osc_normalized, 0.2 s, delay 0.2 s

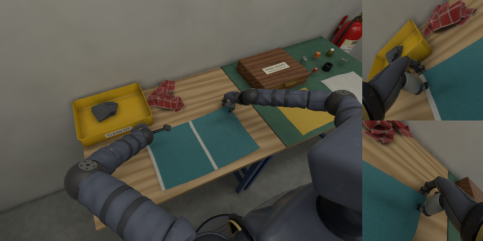R 635 -236 19, 3 0 -100, 100 0 3, 27, tips 15 25 124, 24 67 127, 6 68 125, -10 41 62, -22 40 57. L 634 224 19, 3 0 -100, -100 1 -3, 24, tips 16 -29 125, 25 -69 126, 6 -67 126, -10 -41 62, -22 -40 57. Base. Camera 88 267 875, 54 -23 -81, -41 -91 -1

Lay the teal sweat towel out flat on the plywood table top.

[0.000, 0.000, 0.000, 0.000, 0.000, 0.000, 0.17, -0.001, 0.016, 0.005, 0.004, -0.006, 0.000, 0.000, 0.000, 0.000, 0.000, 0.000, 0.006, 0.000, 0.000, 0.000, 0.000, 0.000, 0.000, 0.000, 0.000, 0.000, 0.13, -0.001, -0.015, 0.004, 0.000, 0.000, 0.000, 0.000, 0.000, 0.000, 0.000, 0.000, 0.006, 0.000, 0.000, 0.000, 0.000, 0.000, 0.000]
